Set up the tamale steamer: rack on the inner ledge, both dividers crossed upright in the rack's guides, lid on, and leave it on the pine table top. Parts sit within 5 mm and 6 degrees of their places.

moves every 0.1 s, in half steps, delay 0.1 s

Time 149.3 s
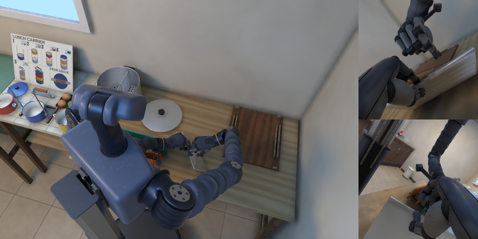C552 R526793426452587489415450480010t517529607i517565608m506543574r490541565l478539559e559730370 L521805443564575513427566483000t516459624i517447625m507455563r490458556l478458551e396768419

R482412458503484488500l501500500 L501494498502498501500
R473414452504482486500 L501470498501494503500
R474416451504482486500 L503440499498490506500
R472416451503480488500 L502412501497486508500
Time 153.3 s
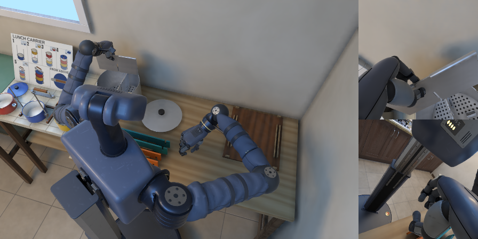C552 R516750403477596487417474450011t517529607i517565608m506543574r490540566l479539559e577708354 L421737536513598517486519403000t517459623i516447625m507455563r490457556l478458551e377745451

L492546505494488501500
L496524502497494501500
hold
hold
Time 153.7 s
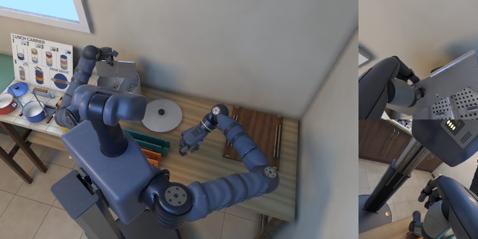C552 R516750403477596487417474450011t517529607i517565608m506543574r490540566l479539559e577708354 L419745537512598514493515401000t517459623i516447625m507455563r490457556l478458551e378747449

hold
hold
hold
hold
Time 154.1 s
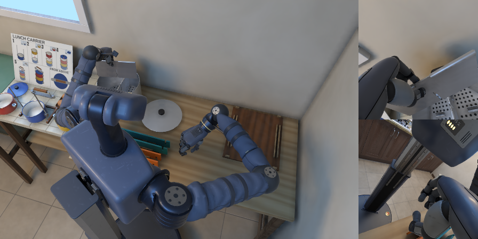C552 R516750403477596487417474450011t517529607i517565608m506543574r490540566l479539559e577708354 L419745537512598514493515401000t517459623i516447625m507455563r490457556l478458551e378747449

L499496497
hold
hold
Lt504481492
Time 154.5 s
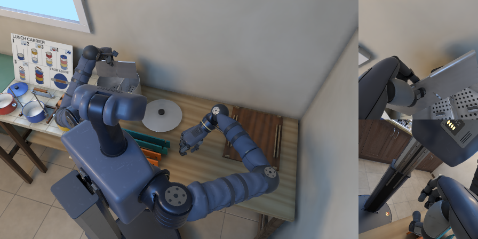C552 R516750403477596487417474450011t517529607i517565608m506543574r490540566l479539559e577708354 L419745537511598514493515401000t517459623i516447625m507455563r490457556l478458551e378747449

L501500498500502500500
L500504500500508500500
L500510500501514498500
L498512499501518498500
